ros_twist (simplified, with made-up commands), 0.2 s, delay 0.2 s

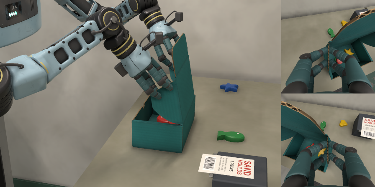R 531 -55 958, 58 27 -77, 32 -94 -9, 0, tips 18 -7 131, 19 7 130, -19 8 130, -19 -6 131. L 531 158 958, 58 -27 -77, -32 -94 9, 0, tips 18 7 131, 19 -7 130, -19 -7 130, -19 7 131. Base. Camera 748 -1004 1346, -26 89 -38, 96 27 -1

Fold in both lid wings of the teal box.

right_twist: {linear: {x: -0.072, y: 0.014, z: -0.084}, angular: {x: 0.28, y: -0.50, z: -0.23}}
right_gripper: {position: 0.000}
right_thumb: {thumb_x: 0.000, thumb_y: 0.000, thumb_z: 0.000}
right_index: {index_x: 0.000, index_y: 0.000, index_z: 0.000}
right_middle: {middle_x: 0.000, middle_y: 0.000, middle_z: 0.000}
right_ring: {ring_x: 0.000, ring_y: 0.000, ring_z: 0.000}
left_twist: {linear: {x: -0.068, y: -0.012, z: -0.084}, angular: {x: -0.25, y: -0.53, z: 0.24}}
left_gripper: {position: 0.000}
left_thumb: {thumb_x: 0.000, thumb_y: 0.000, thumb_z: 0.000}
left_index: {index_x: 0.000, index_y: 0.000, index_z: 0.000}
left_middle: {middle_x: 0.000, middle_y: -0.006, middle_z: 0.003}
left_ring: {ring_x: 0.000, ring_y: -0.006, ring_z: -0.007}
cmd_vel: {linear: {x: 0.000, y: 0.000}, angular: {z: 0.00}}
